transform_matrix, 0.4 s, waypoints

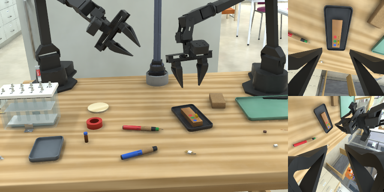R 348 -42 253, 21 76 -61, -4 63 77, 37. L 333 144 133, 23 10 -97, -39 92 1, 58. Camera 1312 124 530, -90 -13 -41, -13 99 -3
right matrix: -0.978 -0.040 0.206 0.348 0.135 0.631 0.764 -0.042 -0.160 0.775 -0.611 0.253; gripper: 0.037
left matrix: -0.894 -0.387 0.227 0.333 -0.373 0.922 0.101 0.144 -0.249 0.006 -0.969 0.133; gripper: 0.058

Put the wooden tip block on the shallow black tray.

done
